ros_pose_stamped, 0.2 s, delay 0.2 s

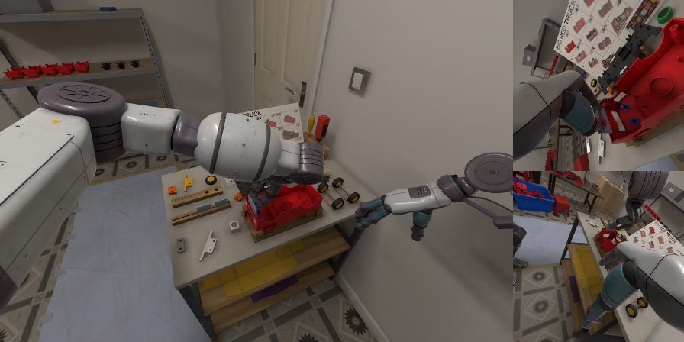R 533 -361 160, 0 0 -100, 29 96 0, 119, tips 21 -14 152, 30 130 154, 6 130 154. L 654 9 142, -18 40 -90, -91 -41 0, 9, tips 22 -37 153, 24 -75 155, 9 -56 79. Base. Camera 194 2 663, 76 2 -66, 2 -100 0
right_pose: {position: {x: 0.5332, y: -0.3609, z: 0.1605}, orientation: {x: -0.148, y: -0.989, z: -0.001, w: 0.002}}
right_gripper: {position: 0.1190}
right_thumb: {thumb_x: 0.0214, thumb_y: -0.0137, thumb_z: 0.1519}
right_index: {index_x: 0.0299, index_y: 0.1297, index_z: 0.1536}
right_middle: {middle_x: 0.0058, middle_y: 0.1304, middle_z: 0.1545}
left_pose: {position: {x: 0.6544, y: 0.0090, z: 0.1420}, orientation: {x: -0.819, y: 0.528, z: 0.189, w: 0.120}}
left_gripper: {position: 0.0086}
left_thumb: {thumb_x: 0.0219, thumb_y: -0.0365, thumb_z: 0.1532}
left_index: {index_x: 0.0237, index_y: -0.0754, index_z: 0.1550}
left_middle: {middle_x: 0.0087, middle_y: -0.0558, middle_z: 0.0787}
base: {forward: 0.0000, left: 0.0000, turn_left: 0.000}

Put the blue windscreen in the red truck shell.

right_pose: {position: {x: 0.5333, y: -0.3611, z: 0.1605}, orientation: {x: -0.148, y: -0.989, z: -0.001, w: 0.001}}
right_thumb: {thumb_x: 0.0212, thumb_y: -0.0135, thumb_z: 0.1519}
right_index: {index_x: 0.0300, index_y: 0.1295, index_z: 0.1536}
right_middle: {middle_x: 0.0057, middle_y: 0.1302, middle_z: 0.1545}
left_pose: {position: {x: 0.6540, y: 0.0111, z: 0.1288}, orientation: {x: -0.821, y: 0.528, z: 0.185, w: 0.117}}
left_gripper: {position: 0.0000}
left_thumb: {thumb_x: 0.0240, thumb_y: -0.0505, thumb_z: 0.1499}
left_index: {index_x: 0.0259, index_y: -0.0622, index_z: 0.1510}
left_middle: {middle_x: 0.0086, middle_y: -0.0558, middle_z: 0.0786}
base: {forward: -0.0001, left: -0.0001, turn_left: 0.000}
